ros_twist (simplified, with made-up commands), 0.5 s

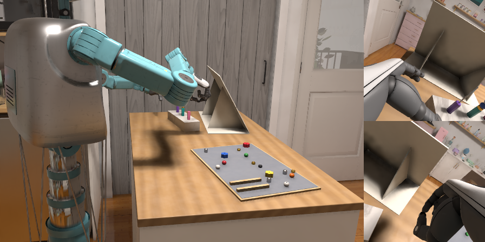R 545 -159 155, 9 14 -99, 84 -54 0, 2, tips 18 33 107, 18 57 108, 6 44 65. L 635 193 94, -8 -92 -37, -99 4 12, 96, tips 15 12 123, 21 -106 124, 4 -106 125. Base. Camera -360 -1256 463, 57 77 -27, 81 -59 2

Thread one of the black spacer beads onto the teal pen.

right_twist: {linear: {x: 0.064, y: 0.217, z: 0.024}, angular: {x: 0.01, y: 0.00, z: 0.57}}
right_gripper: {position: 0.000}
right_thumb: {thumb_x: 0.000, thumb_y: 0.002, thumb_z: -0.001}
right_index: {index_x: 0.000, index_y: -0.002, index_z: -0.001}
right_middle: {middle_x: 0.000, middle_y: 0.001, middle_z: -0.004}
left_twist: {linear: {x: 0.000, y: 0.000, z: 0.000}, angular: {x: 0.00, y: 0.00, z: 0.00}}
left_gripper: {position: 0.096}
left_thumb: {thumb_x: 0.000, thumb_y: 0.000, thumb_z: 0.000}
left_index: {index_x: 0.000, index_y: 0.000, index_z: 0.000}
left_middle: {middle_x: 0.000, middle_y: 0.000, middle_z: 0.000}
cmd_vel: {linear: {x: 0.000, y: 0.000}, angular: {z: 0.000}}
